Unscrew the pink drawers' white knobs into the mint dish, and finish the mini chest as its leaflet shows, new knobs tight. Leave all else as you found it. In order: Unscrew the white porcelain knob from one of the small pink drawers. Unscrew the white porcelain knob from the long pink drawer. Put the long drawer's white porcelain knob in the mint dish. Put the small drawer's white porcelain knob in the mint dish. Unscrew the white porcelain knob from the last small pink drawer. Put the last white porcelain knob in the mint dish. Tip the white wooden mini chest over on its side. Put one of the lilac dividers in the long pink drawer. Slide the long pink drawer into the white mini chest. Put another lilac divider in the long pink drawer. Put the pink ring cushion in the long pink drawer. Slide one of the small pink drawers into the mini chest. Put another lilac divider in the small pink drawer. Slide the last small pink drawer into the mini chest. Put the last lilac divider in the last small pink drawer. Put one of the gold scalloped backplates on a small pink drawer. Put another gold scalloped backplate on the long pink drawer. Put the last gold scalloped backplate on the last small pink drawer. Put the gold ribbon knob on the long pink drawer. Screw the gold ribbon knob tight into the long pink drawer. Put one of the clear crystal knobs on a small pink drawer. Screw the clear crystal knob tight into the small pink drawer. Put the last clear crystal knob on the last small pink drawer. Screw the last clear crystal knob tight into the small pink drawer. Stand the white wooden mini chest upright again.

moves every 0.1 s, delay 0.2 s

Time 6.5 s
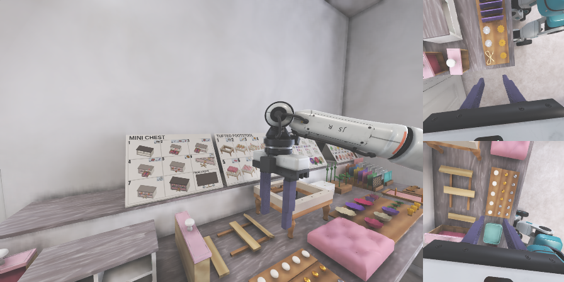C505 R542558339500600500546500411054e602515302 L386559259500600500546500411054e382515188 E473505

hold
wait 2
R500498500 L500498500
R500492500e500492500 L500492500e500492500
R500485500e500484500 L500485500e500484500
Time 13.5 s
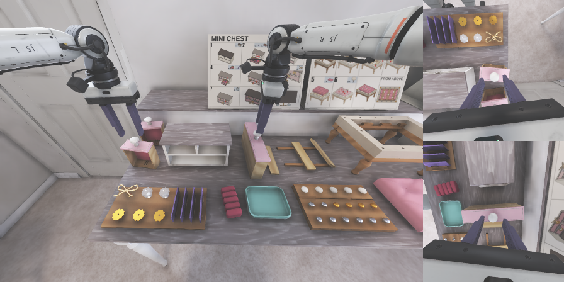C542 R545582358500600500521500598054e581506293 L429581348500600500400500491054e394512282 E500542

R500511500 L500511500
hold
R500500500
hold
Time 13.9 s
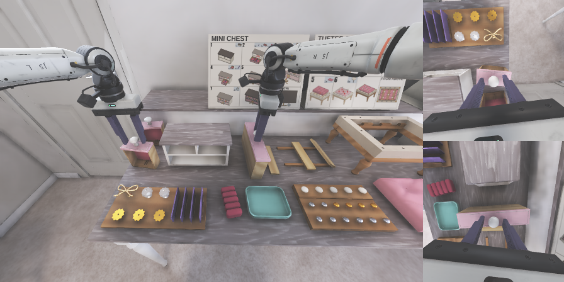C542 R545589358500600500521500598054e582509294 L429590348500600500400500491054e393514282 E500542

R500500500500500500460 L500500500500500500460
R500500500500500500460 L500500500500500500460
R500500500500500500460 L500500500500500500460
hold
R500500500500500500460 L500500500500500500465
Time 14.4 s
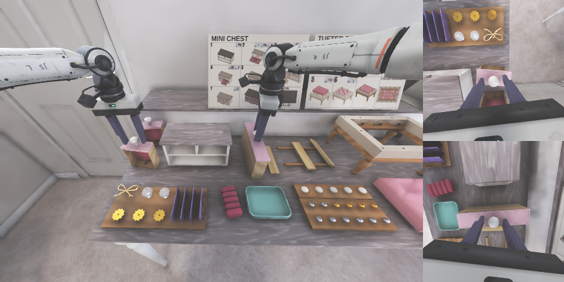C542 R545589358500600500521500598054e582509294 L429589348500600500400500491046e393514282 E500542

R500500500500500500470
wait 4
R500502500 L500502500
R500504500500496500500 L500504500500496500500
R500504500500478500500 L500504500500477500500
R500504500500457500500 L500504500500457500500
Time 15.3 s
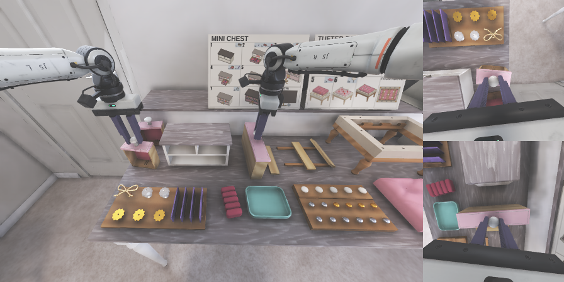C542 R545590358500600500521500598029e582509294 L429589348500600500400500491029e393514283 E500542

R500504500500448500500 L500504500500449500500e502494499
R500504500500446500500 L500504500500447500500e503493499
R500504500500446500500 L500504500500446500500e503495500
R500504500500447499500 L500504500500446500500e502496500
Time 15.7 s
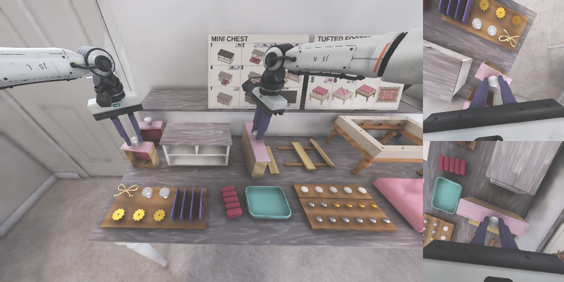C542 R545590359500600500468500595029e584512295 L428590348500600500419500441029e394513283 E500542

R500504500500447499500 L500504500500447500500e499501500
R500504500500447500500 L500504500500447500500e498503500
R500504499500446500500 L500504500500446500500e500499499
R500504499500446499500 L500504500500446500500
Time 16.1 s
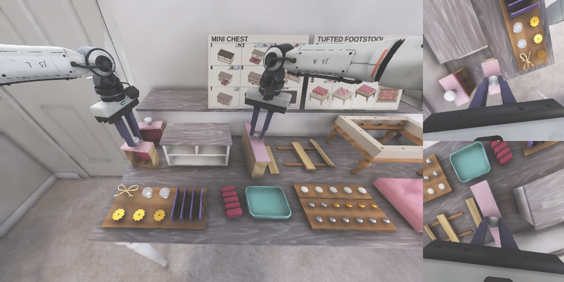C542 R544590359500600500409500541029e585514296 L428590348500600500487500401029e395511283 E500542

R501504499500447499500 L500504501500447500500e498503499
R501505500500447499500 L500504501500447500500e498504500
R501505500500446499500 L500505500500446500500
R501504500500446499500 L500505500500446500500e498502499
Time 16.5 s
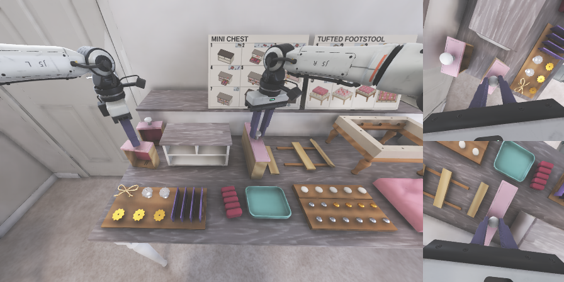C542 R544590359499600501407500462029e586517296 L428590348500600500564500423029e395511283 E500542

R501505500500447499500 L500505501500447500500
R501504500501447499500 L500505501500447500500
R501505500501446499500 L500505500500447500500e499502500
R500504500501446499500 L500505500500447500500e498503500
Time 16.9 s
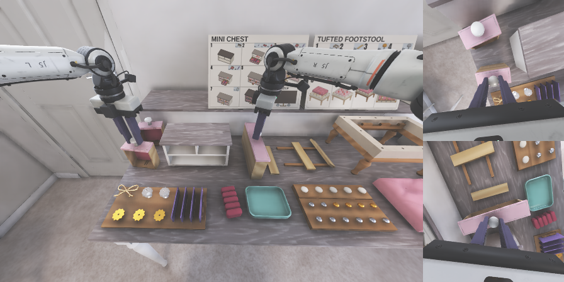C542 R544590359499600499464499407029e587519297 L429590348500600500600500494029e395511283 E500542

R500504500501447499500 L500505501500446500500
R500504501501447499500 L500505501500446500500e499503500
R500504501500446500500e501502500 L500505500500447500500e498504500
R500505501500446500500 L500505500500447500500
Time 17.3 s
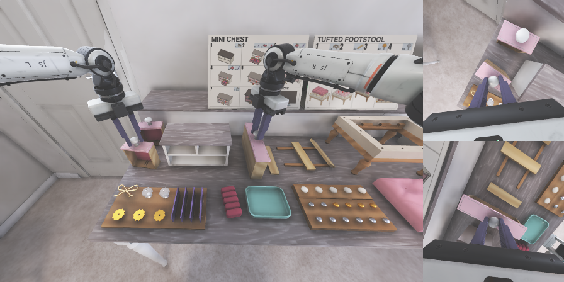C542 R544590358500600500543500410029e587521297 L429590348500600500573500568029e395511283 E500542

R500505501500447500500 L500505501500446500500e500500500
R500505501500447500500 L500505501500446500500e499503501
R500505501500446500500 L500505500500447500500
R500505501500450500500 L500505500500451500500
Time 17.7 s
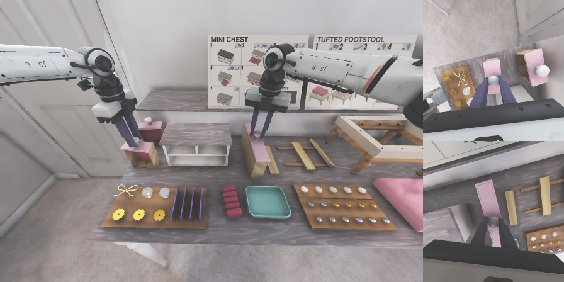C542 R544590358500600500595500470029e587522297 L429590349500600500500500600029e395511283 E500542

R500505501500469500500 L500505501500469500500
hold
L500505500500498500500
hold
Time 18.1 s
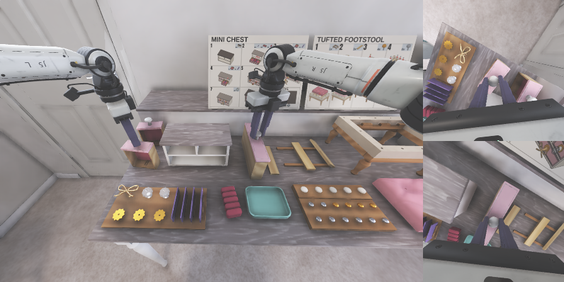C542 R544590358500600500593500536029e588524297 L429590349500600500438500579029e395511283 E500542

R500501501 L500501501
hold
hold
hold
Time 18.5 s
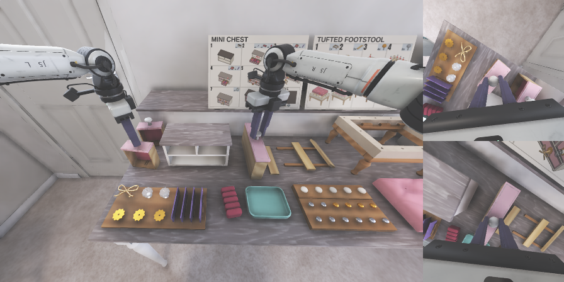C542 R545590358500600500593500537029e588524297 L429590348500600500437500578029e395510282 E500542

R500501501500500500510 L500501501500500500510
hold
hold
hold
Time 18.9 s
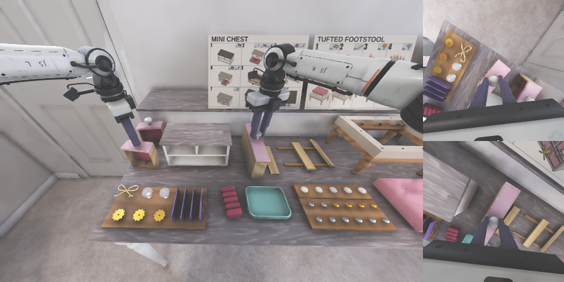C542 R545590358500600500593500537029e588524297 L429590348500600500437500578030e395510282 E500542

R500500500500502500500 L500500500500502500500
R500501499500519500500 L500501499500519500500
R500503499500540500500 L500503499500540500500
R500502500500551500500 L499503499500551500500
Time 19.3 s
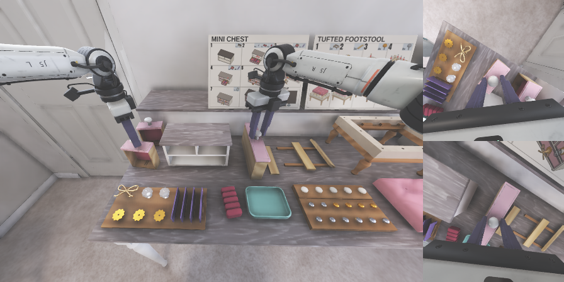C542 R545590358500600500595500532039e588524297 L429590349500600500441500581039e395511282 E500542

R500501500500554500500 L500501500500554500500
R500500500500554500500 L500500500500554500500
R500500500500554501500e499494499 L500500500500554500500e498504500
R500500500500554501500 L499500500500554500500
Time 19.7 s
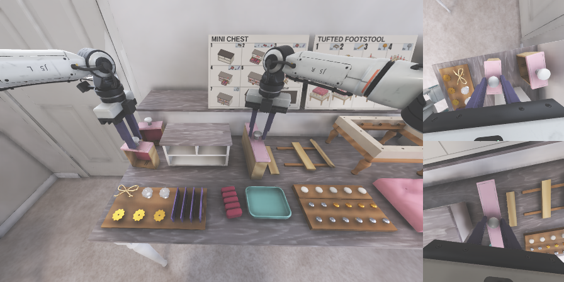C542 R545591358500600500590500456039e588523297 L429591348500600500515500599039e394514282 E500542

R500499500500554500500 L500500500500554500500
R500499500500554500500 L500500500500554500500
R500500500500554500500 L500500500500554500500
R500500500500554500500 L500500500500554500500e499502500
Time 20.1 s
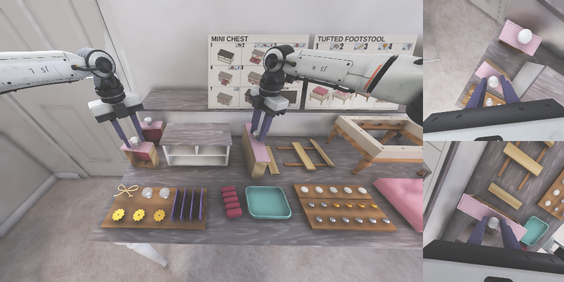C542 R545590358500600500528500404039e587521297 L429590348500600500583500555039e393516283 E500542

R499500500500554501500 L500500500500554500500
R500500500500554501500 L500499500500554500500
R500500500500554500500e499493498 L500500500500554500500
R500499500500554500500 L500500500500554499500
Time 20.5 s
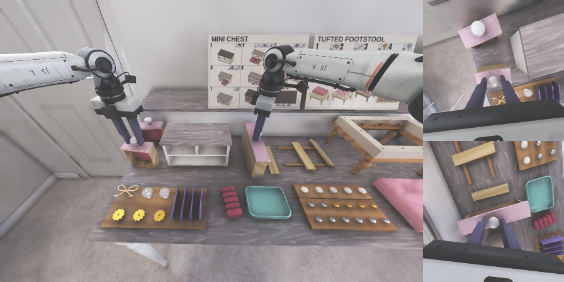C542 R544591358500600500447500415039e587520296 L428590348500600500597500475039e392518283 E500542

R500499500500554500500 L500500500500554500500
R500500500500554500500 L500500500500554500500
R500500500500554500500 L500500500500554500500e500501500
R500500499500554500500e497491498 L499500500500554500500
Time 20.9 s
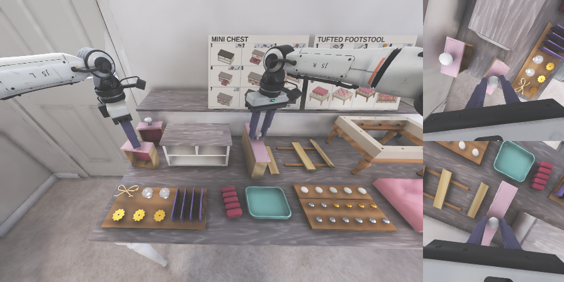C542 R545590358500600500402500482039e587518296 L429590348500600500546500411039e391520283 E500542

R500500500500554500500 L501499500500554500500
R500499500500554500500 L500500500500554500500
R500500500500554500500 L500500501500554500500
R500500500500554500500 L500500500500554500500
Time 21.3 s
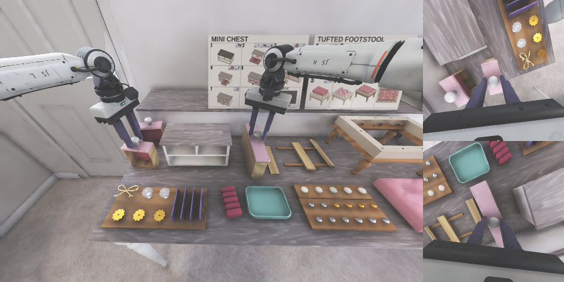C542 R545590358500600500421500561039e585514296 L429590348500600500465500406039e391521283 E500542

R499500500500554500500 L500500500500554500500
R500500500500554500500 L500500500500554500500e501500501
R500499500500553500500 L500500500500553501500
R500499500500536500500 L500499500500536501500
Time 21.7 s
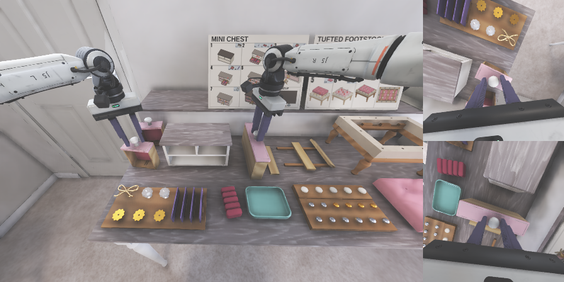C542 R544590358500600500493500600039e584512295 L429590348501600500407501463039e390524283 E500542

L500500500500514500500
R500500500500502500500
R500500500500500500461 L500500500500499500461
hold
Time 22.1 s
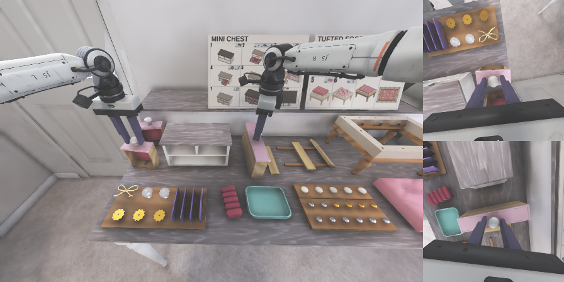C542 R544590358500600500535500594039e583510295 L428590348500600500400500506039e391524283 E500542

hold
hold
hold
hold
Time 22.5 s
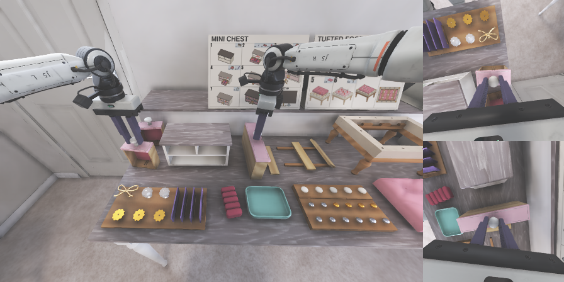C542 R544590358500600500535500594030e583510295 L428590348500600500400500505030e391524283 E500542

hold
R500502500 L500502500
R500504500500498500500 L500504500500499500500
R500505500500481500500 L500504500500482500500
R500505500500459500500 L500504500500459500500
R500505500500448500500e504505501 L500505500500448500500
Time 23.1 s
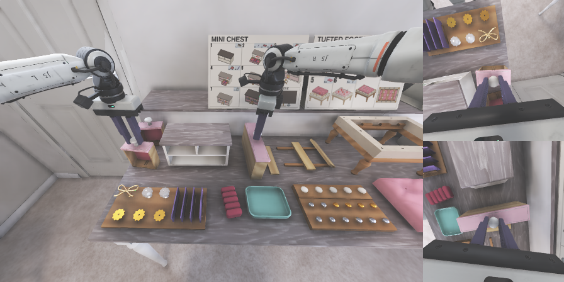C542 R544590359500600500529500596030e583511295 L428590349500600500400500500030e391524284 E500542

R500505500500446500500 L500505500499446500500
R500505500500446500500 L500505500499445499500e501496500
R500505500500445500500 L500505500500445499500
R500505500500445500500 L500505500500445500500
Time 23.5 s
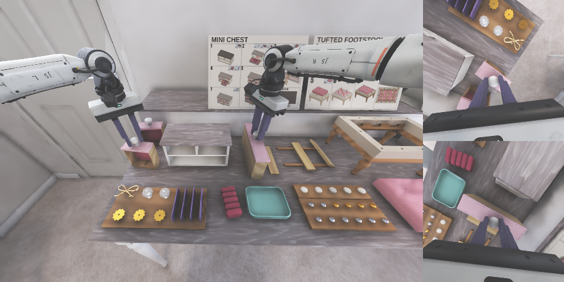C542 R544590358500600500454500589030e584513296 L428590349500600500429500430030e391523284 E500542

R500505500500445499500 L501505500500445500500
R500505500500445500500 L501505500500445500500
R500505500500445500500 L500505500500446499500e500496499
R500505500500445500500 L500505500500446499500
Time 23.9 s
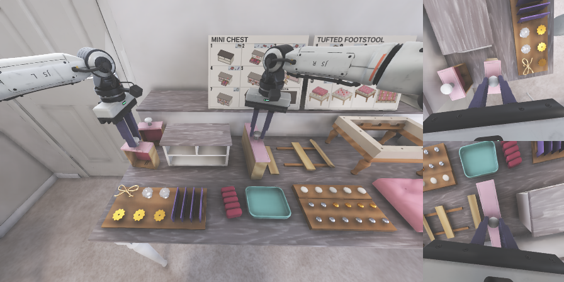C542 R544590358500600500403500525030e586516296 L428590349500600500505500400030e391522284 E500542

R500505500500445499500 L500505500500445500500
R500505500499445499500e500505501 L500505500500445500500
R500505500499445499500e500503500 L500505500500445500500
R500505500500445499500 L500505500499445500500
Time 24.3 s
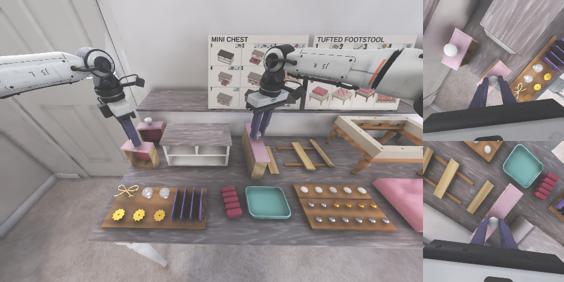C542 R544590358500600501416500445030e587518296 L428590348500600500577500436030e391520283 E500542

R501505500500445499500 L500505500499445500500
R501505500500445499500 L500505500500445500500e502495500
R501505500500445499500 L500505500500445500500e502493499
R500505500500445499500 L500505500500445500500
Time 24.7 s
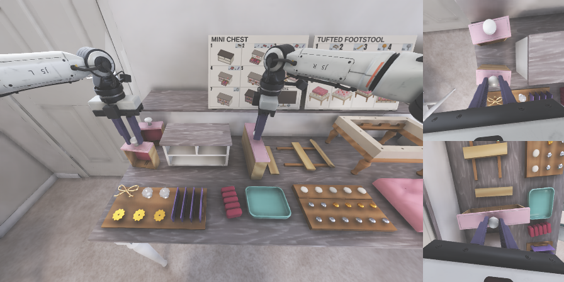C542 R544590358499600500485500401030e587520297 L428590348500600500599500515030e392518283 E500542

R500505500501446499500 L500505500500445500500
R500505500501446500500 L500505500499446499500
R500505500500445500500 L500505500499446499500
R500505500500445500500 L500505500500445500500e502494499
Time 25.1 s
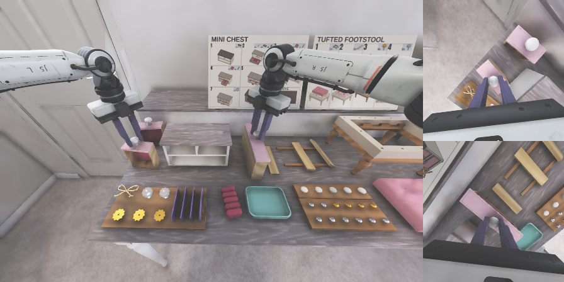C542 R545590358500600500563500422030e588522297 L429590348500600500555500583030e393515283 E500542

R500505500500445500500 L500505500500445500500e503492499
R500505500500445500500 L500505500500445500500
R500505500499447500500 L500505500500447500500
R500505500499464499500e499501500 L500505500500464500500
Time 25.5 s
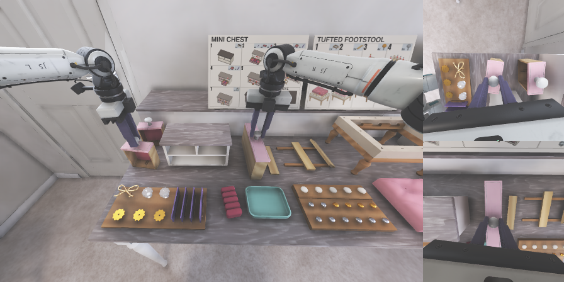C542 R544590359500600501600500495030e588524297 L429590348500600500475500597030e394513283 E500542

R500505500500486500500 L500505500499486500500
R500505500500497500500
L500505500500499500500
hold
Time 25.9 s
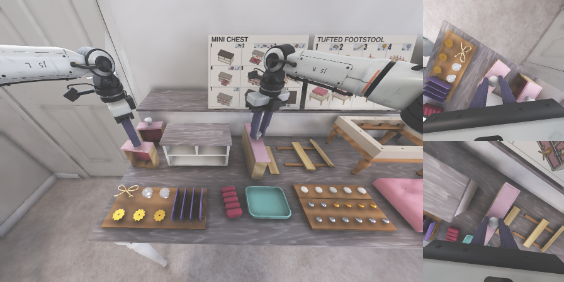C542 R544590359499600500593500537030e588524297 L429590349500600500437500578030e395511282 E500542

hold
R500501501 L500501501
hold
hold
hold
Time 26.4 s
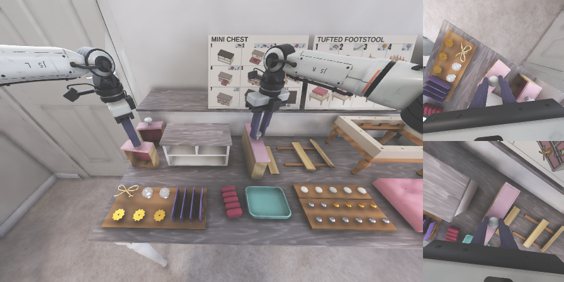C542 R544590358500600500593500537030e588524297 L429590348500600500437500578030e395511282 E500542

R500501500500500500510 L500501500500500500510
L500501500500500500509
hold
hold
hold
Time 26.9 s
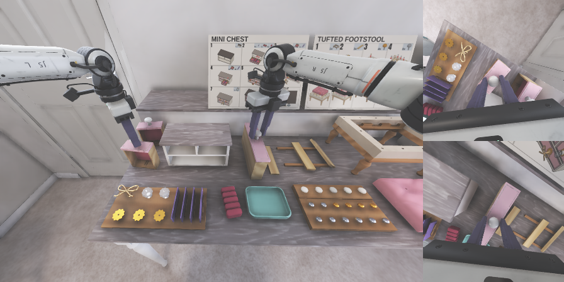C542 R544590358500600500593500537040e588524297 L429590348500600500437500578040e395511282 E500542

R500501500500514500500 L500501500500515500500
R501503500500537500500 L500503500500537500500
R500503499500550500500 L500503500500550500500
R500501500500554500500 L500501500500554500500
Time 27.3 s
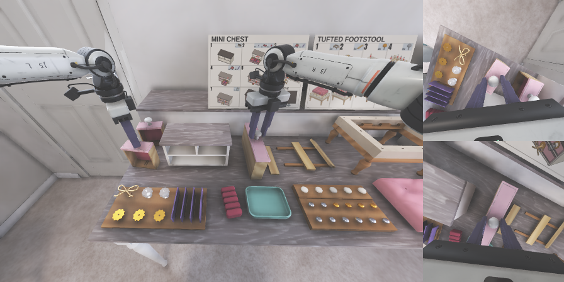C542 R544590358500600500598500521040e588524297 L429590348500600500451500587039e394512282 E500542

R500500500500554501500 L500500500500554500500
R500500500500554501500 L500500500500554500500
R500500500500554500500e498494499 L500500500500554500500e499502500
R499499500500554500500 L500500500500554500500
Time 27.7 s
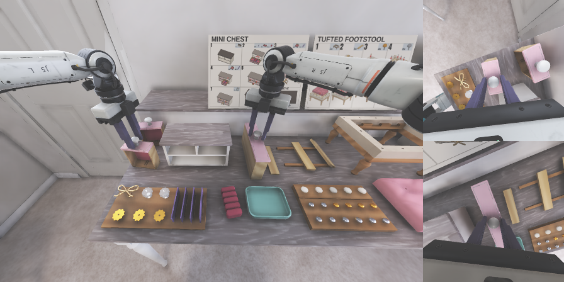C542 R545591358500600500581500442040e588524297 L429591348500600500531500595039e393515283 E500542

R500499500500554501500 L500499500501554500500
R500500500500554501500 L500500500501554500500
R501500500500554500500 L500500500500554500500
R500500500500554500500e498493499 L500500500500554500500
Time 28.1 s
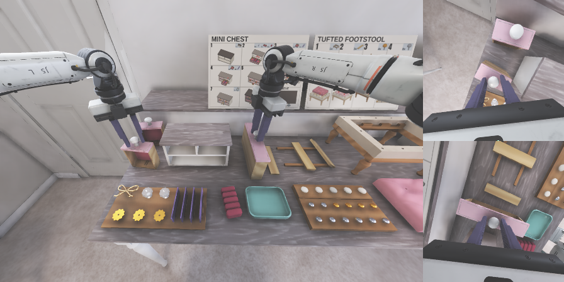C542 R544591358500600500511500401040e588522297 L429591348500600500591500540039e392517283 E500542

R500500500500554501500 L500499500500554500500
R500499500500554501500 L500500500500554500500e500501500
R500499500500554500500 L500500500500554500500
R500500500500554500500 L500499500500554500500
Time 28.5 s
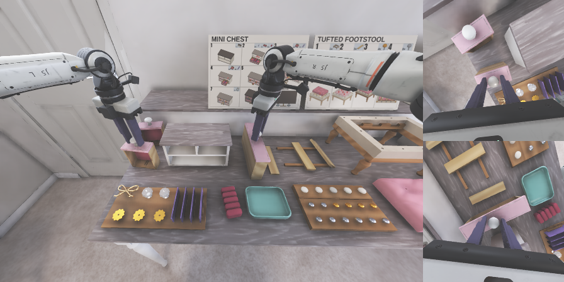C542 R545591358500600500434500425040e587519296 L429590348500600500591500459039e391519283 E500542

R499500500500554500500 L499500500500554500500
R500500500500554500500 L500500500500554500500
R500499500500554500500e497492499 L500500500500554500500
R500499500500554500500 L500499500500554500500
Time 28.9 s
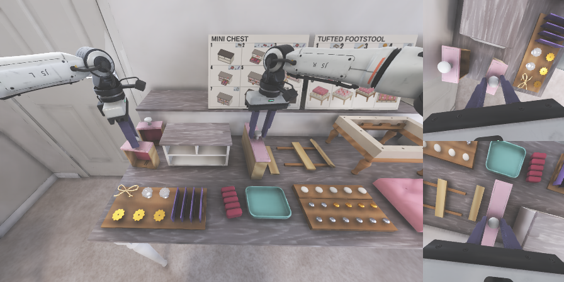C542 R544590358500600500400500499040e586518296 L428590348500600500531500405039e391521283 E500542

R500499500500554500500 L500500500500554500500e500500500
R500500500500554500500 L500500500500554500500
R500500500500554500500 L501499500500554500500
R500499500500554500500 L500500500500554501500
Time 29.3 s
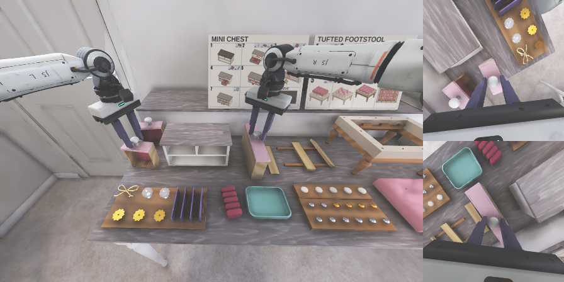C542 R545590358500600500432500574040e585515296 L428590348500600500450500413039e391522283 E500542

R500499500500540500500 L499500500500540501500
R500500500500517500500 L500500500500517500500
L500500500500504500500
R500501500500500500460 L500500500500500500461
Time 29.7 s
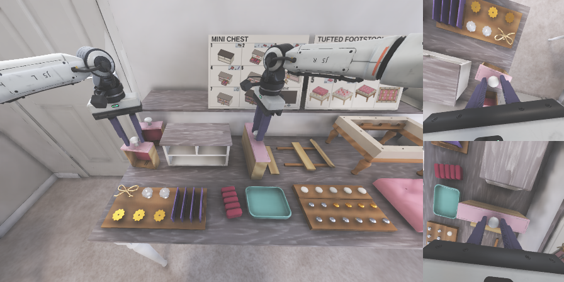C542 R545590358500600500493500600040e584513295 L428590348500600500407500463039e391524283 E500542

hold
hold
hold
hold
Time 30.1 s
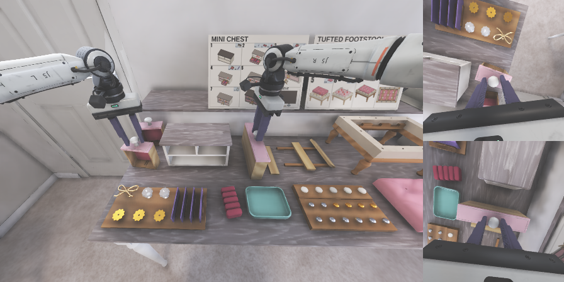C542 R544590358500600500493500600031e584513295 L428590348500600500407500464032e390524283 E500542

R500501500 L500502500
R500503500 L500504500
R500504500500486500500 L500504500500486500500
R500504500500463500500e502503500 L500505500500463500500e501497500
R500504500500449500500e503504500 L500505500500449500500
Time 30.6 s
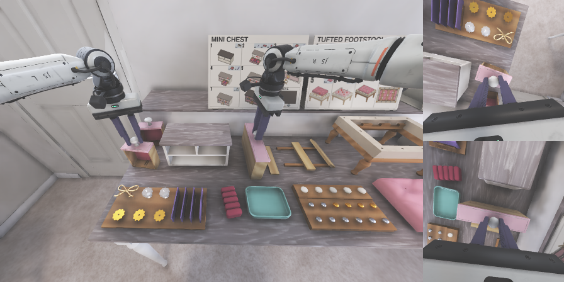C542 R544590358500600500490500600029e584513296 L428590348500600501408500461029e390524284 E500542

R500504500500446500500 L500505500500446500500
R500504500500445500500 L500505500500446500500
R500504500500445500500 L500505500500445499500
R500504500500445500500 L500505500500445499500
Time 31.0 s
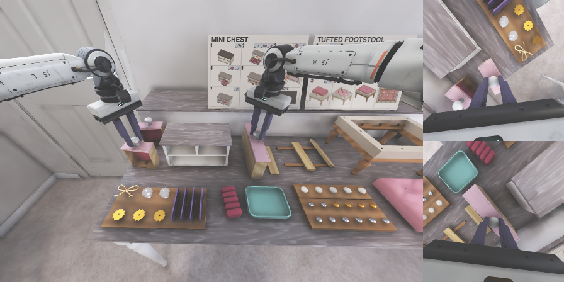C542 R544590358500600500425500566029e585515296 L428590348500600500459500409029e391522283 E500542

R500504500500445500500 L500505500500445500500e501496500
R500504500500445500500 L500505500500445500500e501494499
R500504500500445499500 L500505500500445499500
R500504500500445499500 L500505500500445500500
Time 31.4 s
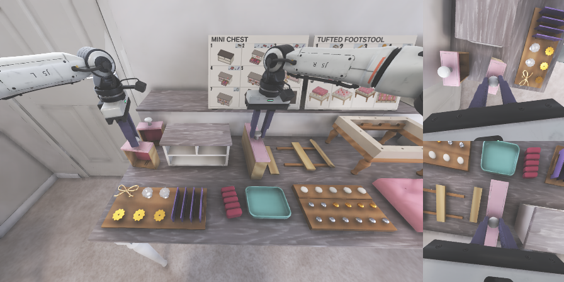C542 R544590358500600500401500488029e586518296 L428590348500600500541500409029e391521283 E500542

R500504500500445500500 L500505500500445500500
R501504500500445500500e502503500 L500505500500446500500
R500504500500445499500 L500505500500446500500
R500504500501445499500 L500505500500445500500e501495499
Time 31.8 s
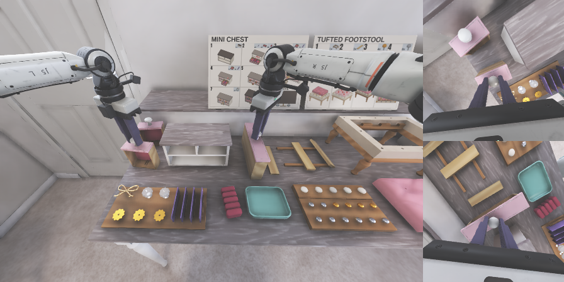C542 R544590358499600500442499418029e587520297 L428590348500600500595500470029e392519283 E500542

R500504500501445499500 L500505500500445500500e501495499
R500504500500445499500 L500505500500445500500e501496499
R500504500500445500500 L500505500500445500500e502496500
R500504500500445500500 L500505500500445500500e502496500
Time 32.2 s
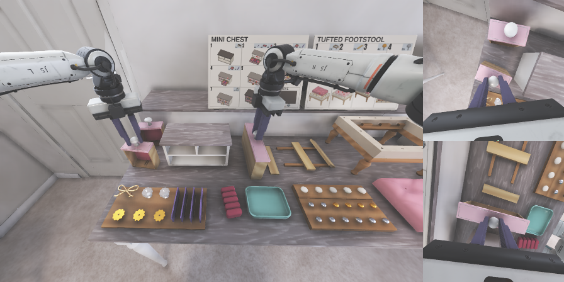C542 R544590358500600500522500403029e587521297 L428590348500600500586500550029e392517283 E500542

R500504500500445500500 L500505500500445500500e501497500
R500504500500445500500 L500505500500445500500e502495500
R500504500500445500500 L500505500500446500500e502494499
R500504500500445500500 L500505500500446500500e502495499
